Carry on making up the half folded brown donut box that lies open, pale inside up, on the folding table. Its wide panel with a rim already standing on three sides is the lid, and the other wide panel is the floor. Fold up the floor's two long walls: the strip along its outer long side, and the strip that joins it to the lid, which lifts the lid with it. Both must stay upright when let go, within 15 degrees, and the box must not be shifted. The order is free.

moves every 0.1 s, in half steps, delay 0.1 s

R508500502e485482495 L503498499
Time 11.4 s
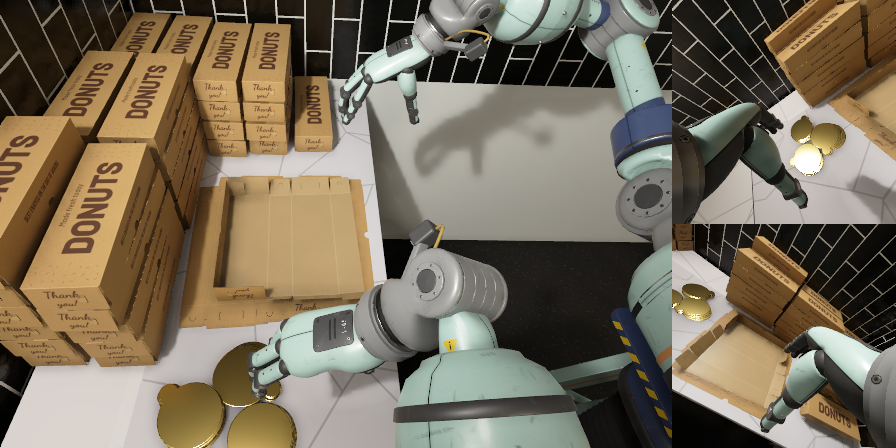C551 R525606398500600500400500498096t515488623i521606624m504606625r487607622e627576428 L500617293501600500600499502096t515512623i521394624m504394625r487393622e543587215

Lm500502500
Li498500500m500519499r500511501
Li496500500m500544485r500542494
Li495500500m501554462r502563467
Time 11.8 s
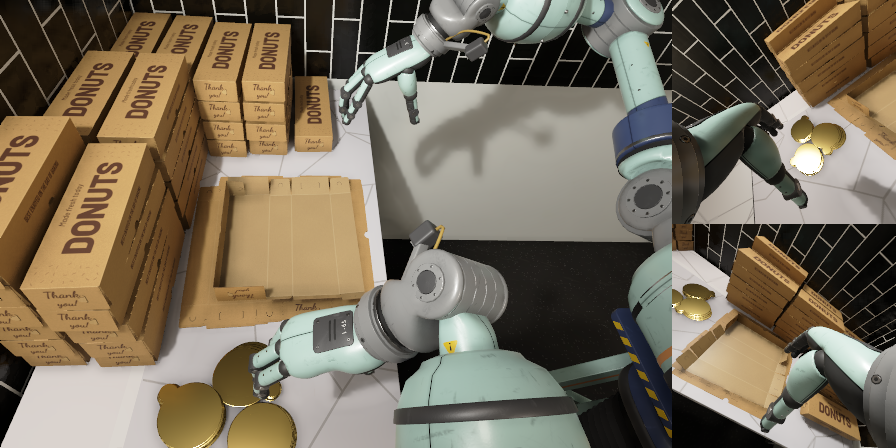C551 R525606397501600500400501498096t515488623i521606624m504606625r487607622e628573427 L500617293501600500600499502096t515512623i520394624m504407625r487401622e543587215

Lm502540457r503549448
Li498500500m502516470r502522457
Lm501504488r501503478
Lm500501494r500500492
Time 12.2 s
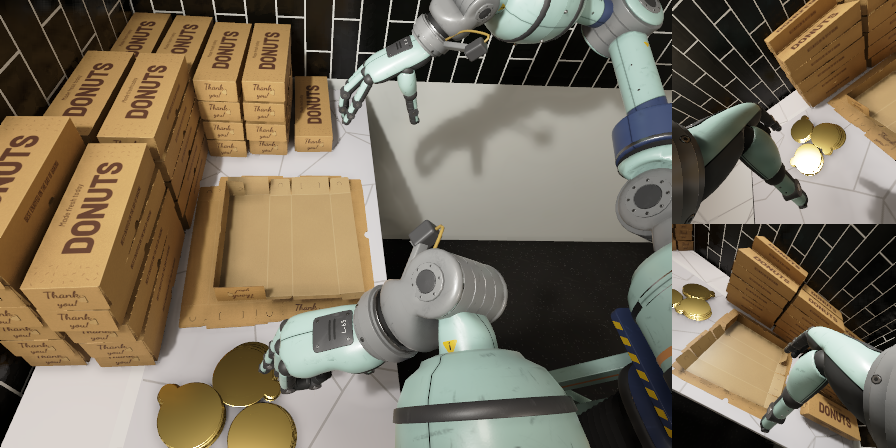C551 R525606398501600500400501498096t515488623i521606624m504606625r487607622e628573427 L500617293501600500600499502072t515512623i516395624m506456580r490461571e543587215

Li500501500m500500496r500499496
R504508502500502500500 L508506515500504500500t500497501i500504501m500500497
R498522504500506500500 L514516536501510503500t500493501i500507501
R494540504499508497500 L520528559500516504500t500490501i500508501
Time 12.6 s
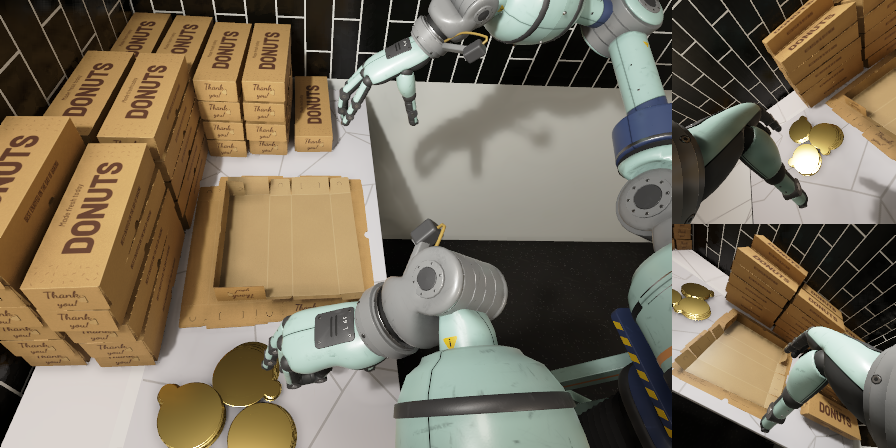C551 R524607398500600500400500499096t515488623i521606624m504606625r487607622e628573427 L500618296501600500600499500069t515511624i515398625m506456575r490460566e542587216

R488554506500510496500 L527536578500520504500t500489500i500509500
R485558504499512497500 L528540585502522505500t500491499i500510497
R487558505499514497500 L530542586503522504500t500491494i500510491
R487556505499514497500 L530540586503522504500t500490488i500510487e497524556
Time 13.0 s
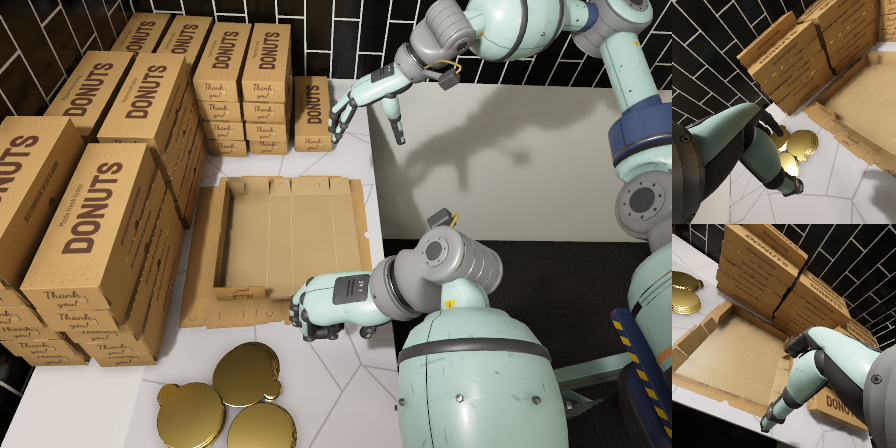C551 R520619398503600500400503507096t515488623i521606624m504606625r487607622e624574427 L505626312497600501599503485048t515497624i515412623m506456575r490460566e541592225

R487556505501514498500 L529540587502524505500t500489484i500509486
R485556504501512498500 L529540587502524505500t500495491i500504493e502524556
R485556504499512497500 L530540586503522504500t500495494i500503496e505504554
R484558506499512497500 L530540586502522505500t500497499i500502500m500500499e508504557
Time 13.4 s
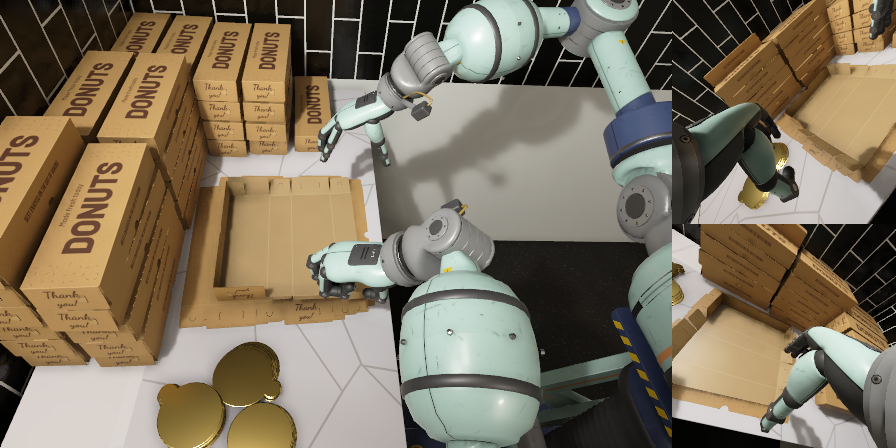C551 R515631398506600499402506517096t515488623i521606624m504606625r487607622e617573427 L511635332495600503594506468032t516486609i516422609m506456575r490460566e541595238

R488558506499512497500 L530540586502524505500t500490498i501509498m500500497r500500498e509526560
R489554504500510500500 L530540586502524505500t500500499i500501499m500500499r500501500e511532559
R492558503500508500500 L528544585502522505500t500501499m500500501r500500501e513540560
R498562504500506500500e459494489 L525554577503520504500e516558554
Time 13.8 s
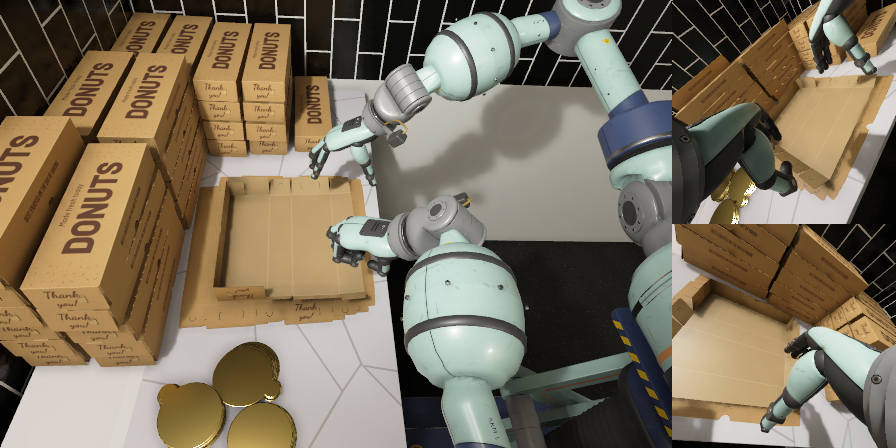C551 R511647398508600498404508525096t515488623i521606624m504606625r487607622e608574425 L517646353491600505586510450026t516482607i516425607m506457573r490460566e544599255

R498556504e450496489 L521562566503518504500i500498500e516556545
R504556502501502498500e452504490 L517576542503512504500
R505550503 L508576520e513568515
R505542503 L503570504e513580502
